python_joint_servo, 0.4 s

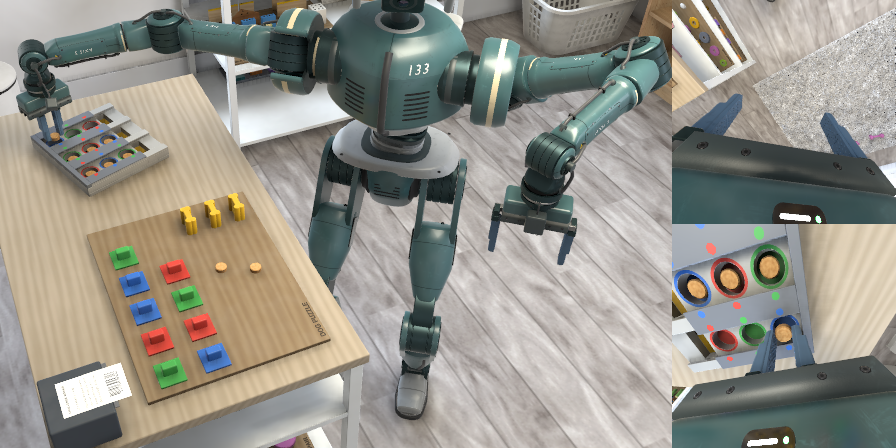R joints 114 103 -115 46 -93 86 -115, 155 -794 906, -1 0 -100, 86 -52 -1, 23. L joints -33 129 36 100 121 -81 30, 441 327 1086, 0 0 -100, 0 100 0, 110. Torso joints 392. Base. Camera 1539 248 2092, -72 -18 -67, -26 97 2
right.servo_j([1.985, 1.796, -2.001, 0.799, -1.627, 1.496, -2.004])
right.gripper.move(0.023)
left.servo_j([-0.581, 2.250, 0.632, 1.746, 2.108, -1.421, 0.531])
left.gripper.move(0.110)
torso.move(0.392)
base.move(0.000, 0.000, 0.000)

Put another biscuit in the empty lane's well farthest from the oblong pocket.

right.servo_j([1.989, 1.796, -2.075, 0.792, -1.574, 1.437, -2.009])
right.gripper.move(0.020)
